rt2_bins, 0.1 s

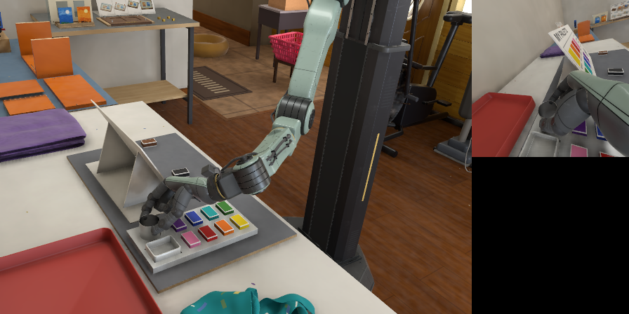R 741 255 60, 75 6 -65, 8 -100 0, 26, tips 20 25 149, 20 86 150, 8 55 76, -14 51 67. Base. Camera 1016 1057 689, -46 -75 -47, -87 49 6

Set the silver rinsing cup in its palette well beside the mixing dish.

0 128 128 128 128 128 128 229 128 117 130 127 137 130 128 128 128 128 128 128 128 128 128
